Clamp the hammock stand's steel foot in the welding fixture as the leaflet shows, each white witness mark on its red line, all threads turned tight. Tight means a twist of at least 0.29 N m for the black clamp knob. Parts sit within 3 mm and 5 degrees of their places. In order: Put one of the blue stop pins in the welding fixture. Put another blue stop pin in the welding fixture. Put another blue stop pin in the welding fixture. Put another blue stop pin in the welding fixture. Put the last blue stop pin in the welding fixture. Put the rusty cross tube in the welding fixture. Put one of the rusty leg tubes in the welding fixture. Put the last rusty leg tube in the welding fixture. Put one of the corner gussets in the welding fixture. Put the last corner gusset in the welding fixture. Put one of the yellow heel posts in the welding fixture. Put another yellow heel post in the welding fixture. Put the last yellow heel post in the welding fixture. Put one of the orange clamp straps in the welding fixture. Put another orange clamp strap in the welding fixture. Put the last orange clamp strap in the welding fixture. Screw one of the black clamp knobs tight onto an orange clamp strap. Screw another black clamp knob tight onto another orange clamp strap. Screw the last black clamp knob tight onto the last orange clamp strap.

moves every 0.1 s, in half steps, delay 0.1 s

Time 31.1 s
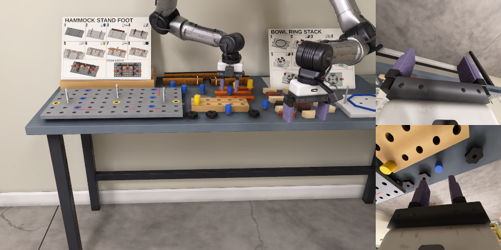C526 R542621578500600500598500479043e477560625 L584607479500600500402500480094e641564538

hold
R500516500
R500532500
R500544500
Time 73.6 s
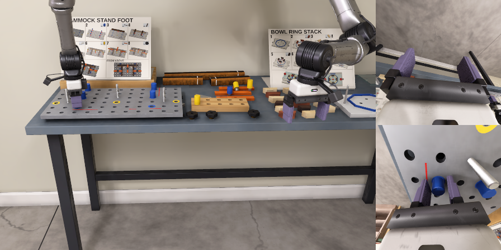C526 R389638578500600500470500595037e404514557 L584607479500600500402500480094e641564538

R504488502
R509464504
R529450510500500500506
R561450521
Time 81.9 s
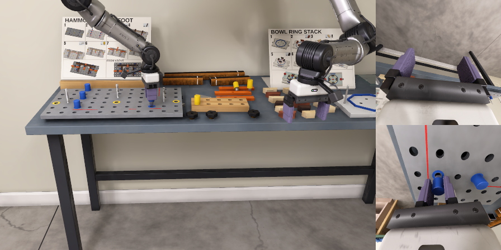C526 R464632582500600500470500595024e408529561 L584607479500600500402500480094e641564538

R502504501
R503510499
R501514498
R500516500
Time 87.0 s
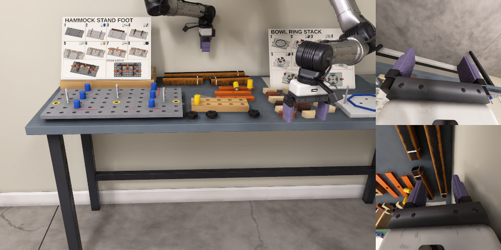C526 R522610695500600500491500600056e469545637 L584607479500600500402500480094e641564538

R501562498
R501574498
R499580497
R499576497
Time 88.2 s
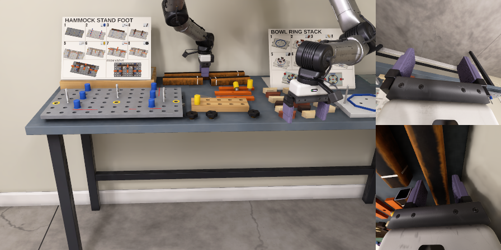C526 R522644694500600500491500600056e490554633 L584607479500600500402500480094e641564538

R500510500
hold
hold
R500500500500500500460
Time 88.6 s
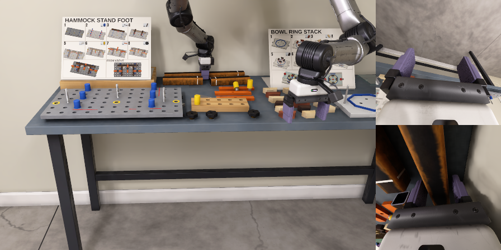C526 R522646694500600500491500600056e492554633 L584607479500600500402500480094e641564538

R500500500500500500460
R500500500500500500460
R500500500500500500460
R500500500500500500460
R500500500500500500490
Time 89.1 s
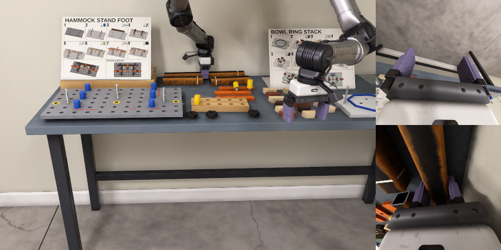C526 R522646694500600500491500600038e492554633 L584607479500600500402500480094e641564538

R500496500500500500490
R500474500500500500490
R500442500
R499406506e420480505
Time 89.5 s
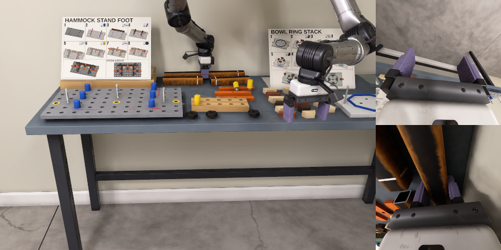C526 R522642693500600500491500600038e486554634 L585607478500600500402500480094e641564538

R500378509
R501368507
R502372505
R499380497
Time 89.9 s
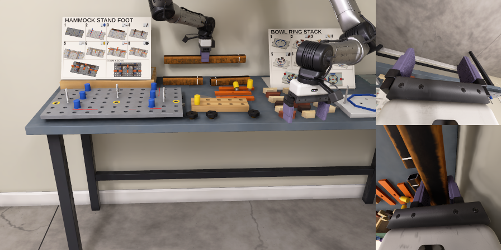C526 R522620694500600500491500600038e473549635 L584607479500600500402500480094e641564538

R499388484
R496418449e441488484
R493450414e437506465
R491476391
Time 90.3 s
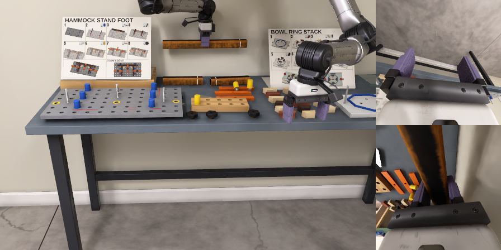C526 R521601683500600500491500600038e457543633 L585607479500600500402500480094e641564538

R492486389
R490492390
R487492391
R475492392
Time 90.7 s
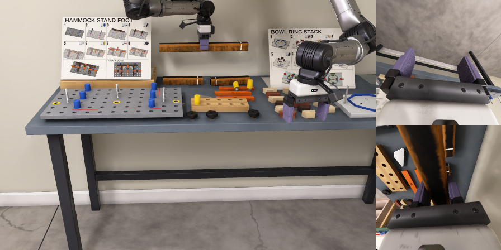C526 R518601659500600500491500600038e445546622 L585607479500600500402500480094e641564538

R461492398e442506438
R441492408500502500500
R424492420
R408490437
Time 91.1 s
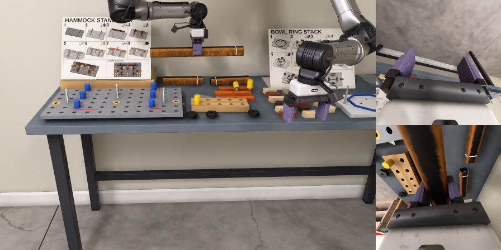C526 R506601638500600501492499600038e431545608 L585607479500600500402500480094e641564538

R399492452
R392492467499502502500
R389492476
R388492483
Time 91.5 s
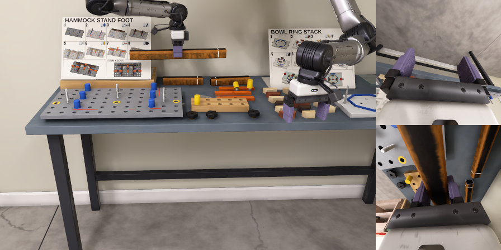C526 R487601631501600500493500600038e418537595 L585607479500600500402500480094e641564538

R388492483499500502500
R388492483
R386492482501500503500
R386492482
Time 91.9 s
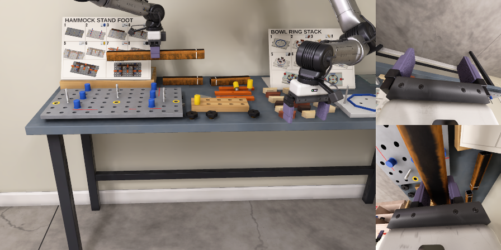C526 R460601627501600500495500600038e405519576 L585607479500600500402500480094e641564538

R387492480
R389496481499500502500
R393506483
R409536486500500504500
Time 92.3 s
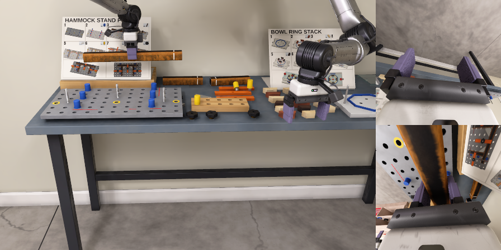C526 R436602623502600500496500600038e402509565 L585607479500600500402500480094e641564538

R429568490
R459588493e511546514
R478592496e514556525
R491576496
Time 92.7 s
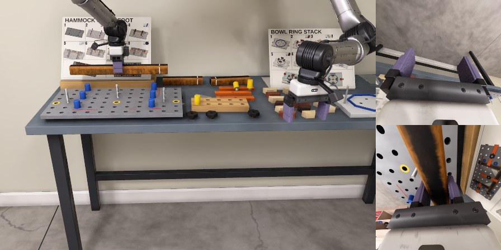C526 R425621621500600500495500600038e404517567 L585607479500600500402500480094e641564538

R496550500
R497520501500500500500
hold
hold
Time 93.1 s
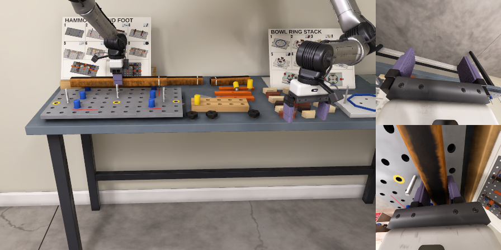C526 R425629621500600500495500600038e406522570 L585607479500600500402500480094e641564538

hold
R499492502
hold
hold
R496492503
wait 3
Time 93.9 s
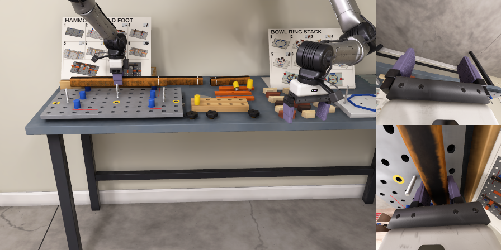C526 R425629621500600500495500600038e406522570 L585607479500600500402500480094e641564538

R498494499
R498500499
R496514498
R497526501
R499524502
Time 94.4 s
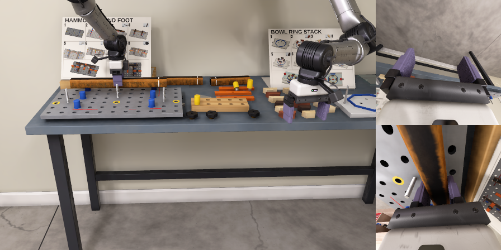C526 R424632621500600500495500600038e407524571 L585607479500600500402500480094e641564538

R499514502
R496504503
R496498504
R497494505
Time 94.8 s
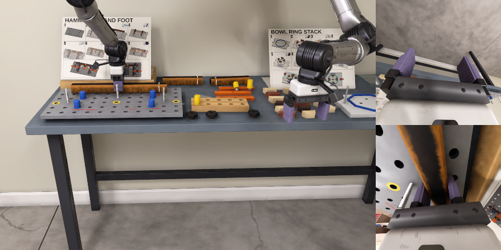C526 R424637621500600500495500600038e408527573 L585607479500600500402500480094e641564538

R499494506
hold
R498494504
hold
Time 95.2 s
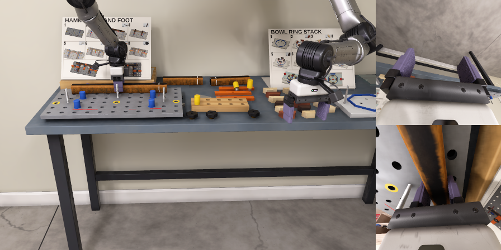C526 R425637622500600500496500600038e408527574 L585607479500600500402500480094e641564538

R497492501
hold
hold
R497500501500500500512
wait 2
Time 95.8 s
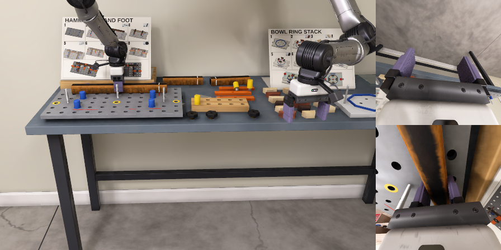C526 R425637622500600500496500600038e408527574 L585607479500600500402500480094e641564538

hold
hold
hold
R501488498
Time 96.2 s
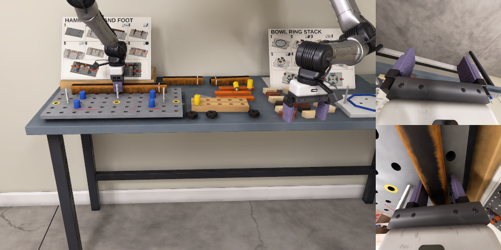C526 R424637622500600500496500600050e408527574 L584607479500600500402500480094e641564538

R503464499
R513438506500500500506
R531422513
R556426523
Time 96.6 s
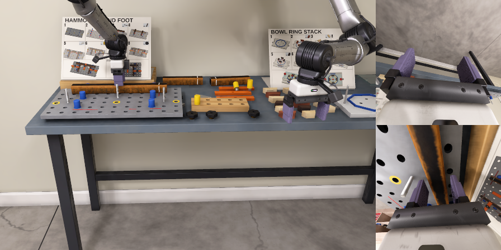C526 R427626624500600500496500600050e405521571 L584607479500600500402500480094e641564538

R575442533500498500500
R590462540
R596478541500498500500
R599490540e523544547
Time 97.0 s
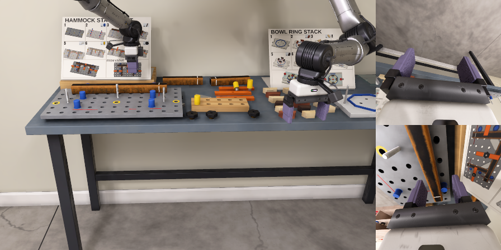C526 R446616631500600501494499600056e407523577 L584607479500600500402500480094e641564538

R599496540498496499500
R598500542
R599500544500498500500
R598500542500498500500
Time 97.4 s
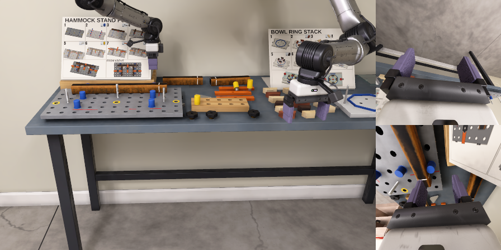C526 R467616640500600500492500600056e414533589 L584607479500600500402500480094e641564538

R599500540500498500500
R598500542500498500500e555546561
R598500542500498500500
R598500542500496500500
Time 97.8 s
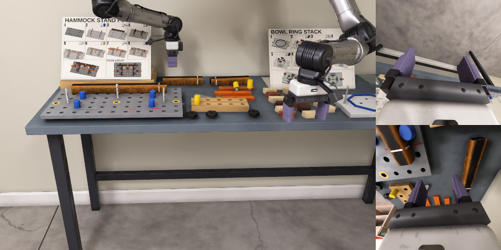C526 R488616648500600500490500600056e426543603 L584607479500600500402500480094e641564538

R597500543
R598500542
R599500540500498500500
R598498542501496498500e582528551
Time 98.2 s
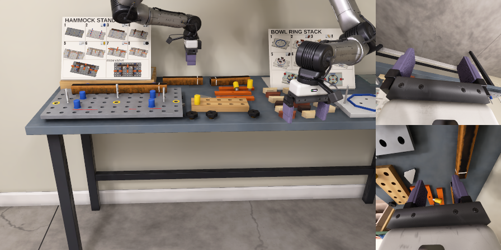C526 R509616657500600500489500599056e442549616 L584607479500600500402500480094e641564538

R598498542e584526546
R598502542500498500500
R598504542
R596508541502498501500
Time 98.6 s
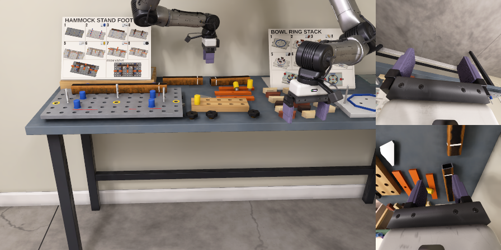C526 R531616666500600500487500599056e461553627 L584607479500600500402500480094e641564538

R594518540500496500500
R587534536
R576550531
R554558522503498499500
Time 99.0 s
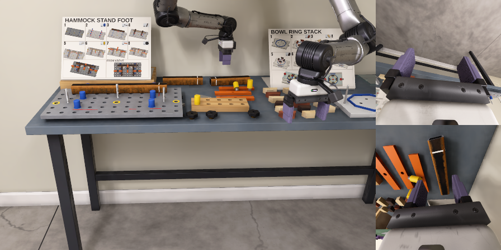C526 R548622673500600499485501599056e478554632 L585607479500600500402500480094e641564538

R528554511
R507536504
R498516499
R498504499
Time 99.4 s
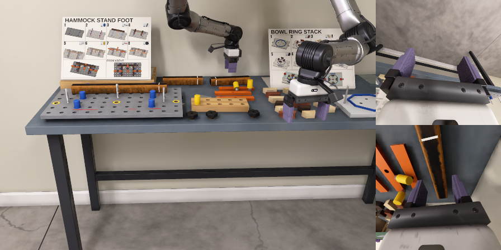C526 R554631675500600500484500599056e491556631 L584607479500600500402500480094e641564538

hold
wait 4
R501500498
hold
hold
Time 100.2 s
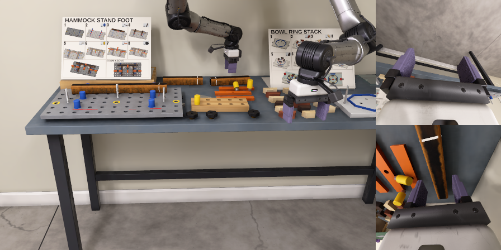C526 R554631675500600500484500599056e490557631 L584607479500600500402500480094e641564538

hold
R496512500
R491522500
R490524497
R492520498e504510491
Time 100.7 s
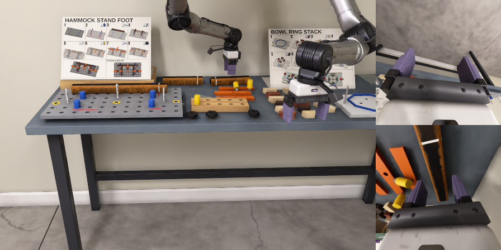C526 R553634675500600500484500599056e491557630 L584607479500600500402500480094e641564538

R496514500e504508491
R500508500500502500500
R500508500
R500508500
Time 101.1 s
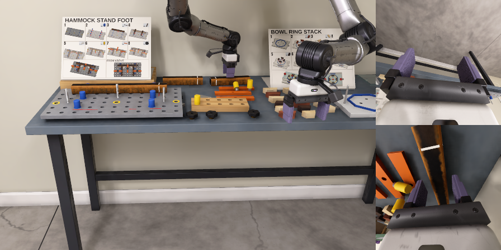C526 R552637675500600500485500599056e492559629 L585607479500600500402500480094e641564538

R501516498
R500524500
R500530500
R500530500
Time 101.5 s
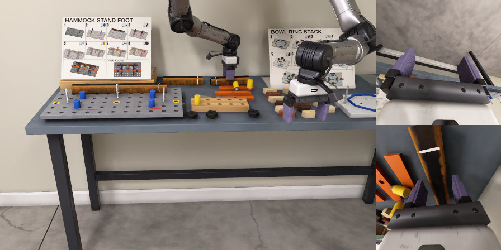C526 R552641674500600500485500599056e495560628 L584607479500600500402500480094e641564538

R500526500
R500518500
R500510500
hold
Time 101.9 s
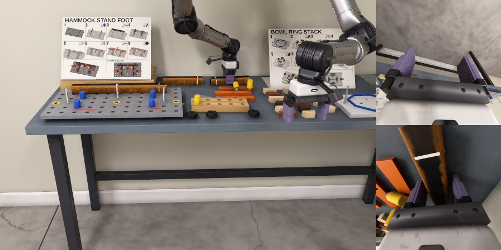C526 R552646674500600500485500599056e498560627 L584607479500600500402500480094e641564538

hold
R500498500500500500460
R497500501500500500460
R499500502500500500460
R500500500
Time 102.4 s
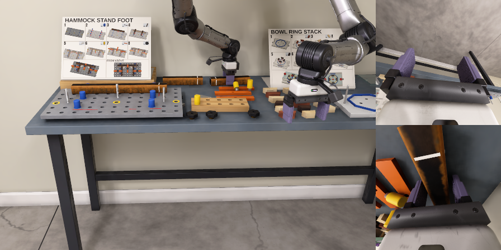C526 R551646674500600500485500599056e498560627 L584607479500600500402500480094e641564538

R500500500500500500460
R500500500500500500460
R500500500500500500490
R500500500500500500490
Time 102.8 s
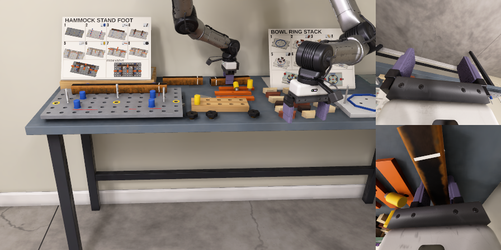C526 R552646674500600500485500599038e498560627 L584607479500600500402500480094e641564538

R500496500500500500490
R500474500
R500446500
R496416500500498500500
R488398492500494500500
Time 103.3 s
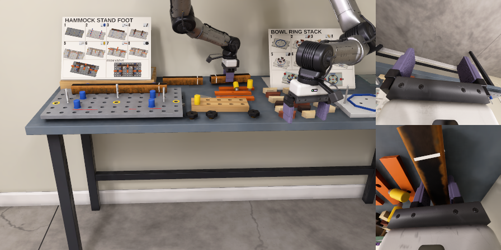C526 R551639674500600500485500599038e491558629 L585607479500600500402500480094e641564538

R469400476500486500500e418488500
R451418458498478499500e410498483
R434452440498472499500
R424478433500468500500
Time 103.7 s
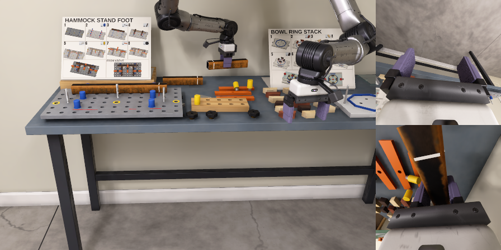C526 R544621667500600500473500596038e472557626 L584607479500600500402500480094e641564538

R419492429500464500500
R418496426498464499500
R418498426498464499500
R419500429500464500500
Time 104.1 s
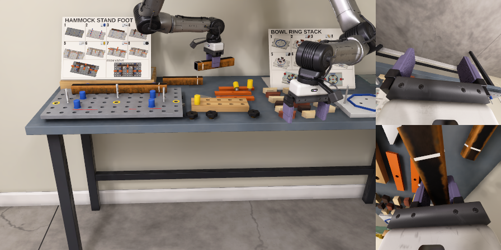C526 R526619652500600500449500586038e452559613 L584607479500600500402500480094e641564538

R419498429500466500500e426500419
R419498429500466500500
R419498429500464500500
R419498429500464500500
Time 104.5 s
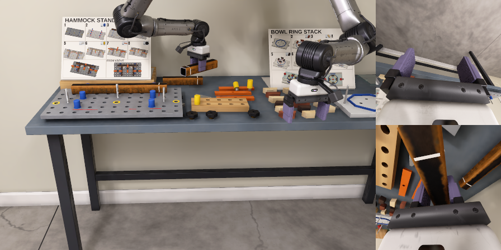C526 R508619637500600500428500569038e436558595 L585607479500600500402500480094e641564538

R419498429500466500500
R418498426500466500500
R419498429500466500500
R419496429498466499500
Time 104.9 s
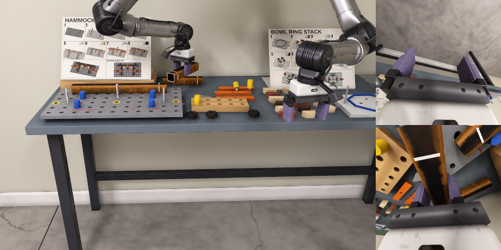C526 R490620621500600501412500547038e422549578 L585607479500600500402500480094e641564538

R419496429498464499500
R417498428499464502500
R417498428499466502500
R421498430500466500500
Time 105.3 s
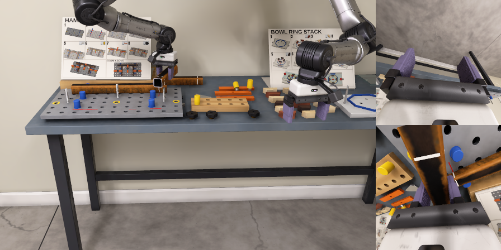C526 R473620606500600500402500522038e411535562 L584607479500600500402500480094e641564538

R422506432500466500500
R428516438500470500500
R451526456500480500500
R474530476500490500500
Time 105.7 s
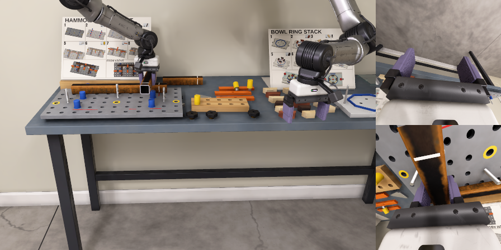C526 R457623592500600500400500499038e407524554 L584607479500600500402500480094e641564538

R493520492500496500500
hold
hold
hold
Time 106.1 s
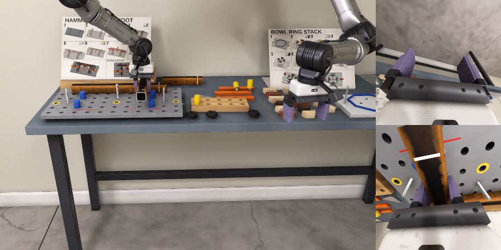C526 R455627590500600500400500496038e407525553 L585607479500600500402500480094e641564538

R500502500
R500512500
R500532500e511526496
R500544500
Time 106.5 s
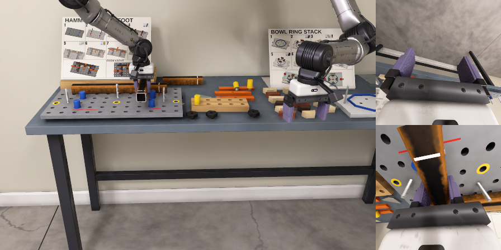C526 R455628590500600500400500496038e408526554 L585607479500600500402500480094e641564538

R501538498
R499522502
R500510504
R504502506
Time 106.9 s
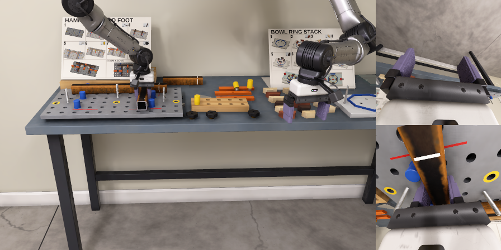C526 R455637590500600500400500496038e411533554 L585607479500600500402500480094e641564538

R505500507
R504498506
R500498504
hold
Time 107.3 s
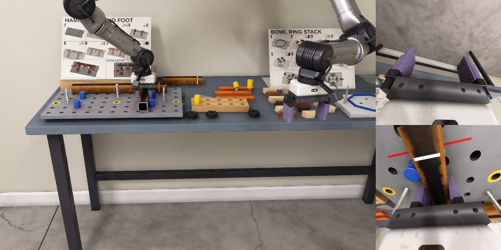C526 R456638592500600500400500496038e411534554 L585607479500600500402500480094e641564538

R499498502
hold
hold
R499500502500500500512
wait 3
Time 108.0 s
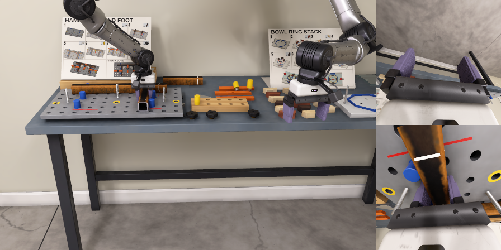C526 R456638592500600500400500496038e411534554 L585607479500600500402500480094e641564538

hold
hold
R501486498
R500462500
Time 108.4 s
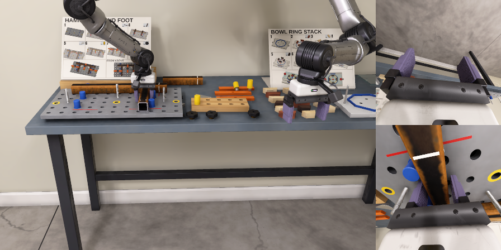C526 R456637592500600500400500496050e411533554 L585607479500600500402500480094e641564538

R502434505500498500506
R506412514500492500500
R514414531500484500500
R524440552500472500500
